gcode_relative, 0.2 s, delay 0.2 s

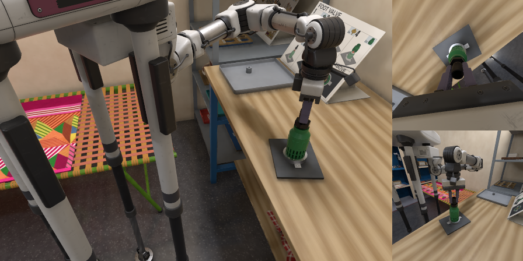R 451 -353 165, 0 0 -100, -92 -39 0, 24. Base. Camera -198 -593 621, 55 56 -62, 69 -72 -4

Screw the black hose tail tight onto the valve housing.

G91 G1 X0.0 Y0.0 Z0.0 A0.0 B0.0 C-0.3 S37.2
